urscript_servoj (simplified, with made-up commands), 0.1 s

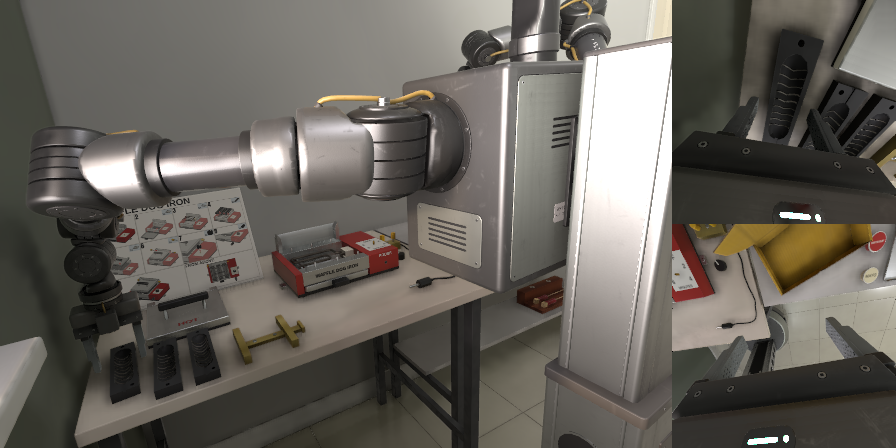R joints -39 137 52 117 -75 32 156, 450 -337 312, 0 0 -100, 0 -100 0, 110. L joints 97 65 -123 71 -65 11 -82, 470 630 38, 0 0 -100, 1 -100 0, 68. Torso joints 721. Base. Camera -311 540 452, 85 -45 -27, -49 -87 -9
right: servoj([-0.6785, 2.3860, 0.9149, 2.0430, -1.3069, 0.5502, 2.7207])
right: rq_move(0)
left: servoj([1.6901, 1.1382, -2.1494, 1.2363, -1.1389, 0.1971, -1.4324])
left: rq_move(97)
set_torso([0.721])
set_base([0.000, 0.000, 0.0000])

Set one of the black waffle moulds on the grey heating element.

left: servoj([1.6459, 1.1264, -2.1462, 1.2196, -1.0997, 0.1984, -1.4281])
set_base([0.000, 0.000, 0.0003])
